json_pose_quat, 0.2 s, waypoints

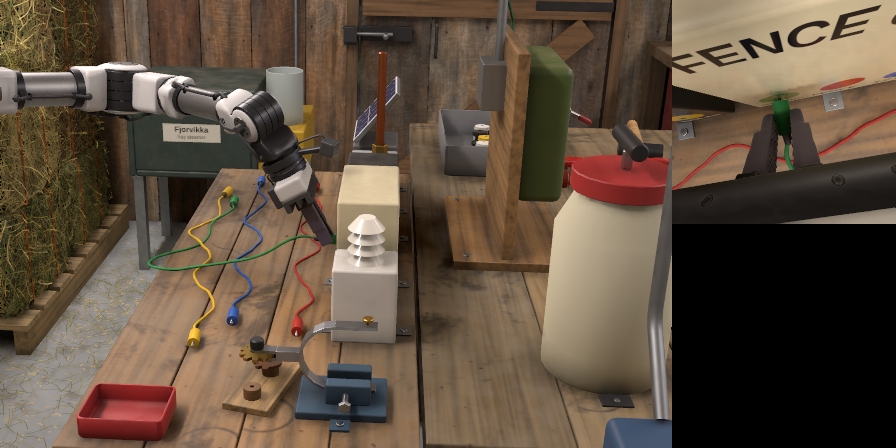R 882 -3 58, 48 -2 -88, -4 -100 0, 14. Camera 917 -1413 605, -1 94 -35, 100 2 1
{"arm": {"position": [0.882, -0.003, 0.058], "rotation": [0.007, 0.968, -0.017, 0.249], "gripper": 0.014}}

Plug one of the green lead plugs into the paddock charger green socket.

{"arm": {"position": [0.895, -0.005, 0.058], "rotation": [0.009, 0.966, -0.019, 0.258], "gripper": 0.000}}
